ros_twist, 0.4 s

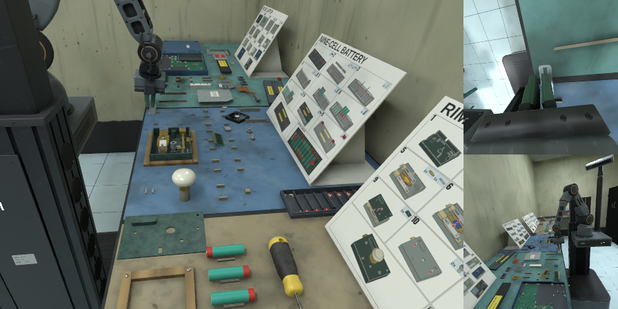R 258 -261 827, 21 12 -97, 2 -99 -11, 7. Base. Camera -770 -372 1225, 85 -15 -51, -15 -99 4

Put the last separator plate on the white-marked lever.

twist: {linear: {x: 0.018, y: -0.011, z: -0.006}, angular: {x: -0.18, y: -0.07, z: -0.04}}
gripper: {position: 0.028}
cmd_vel: {linear: {x: 0.000, y: 0.000}, angular: {z: 0.000}}
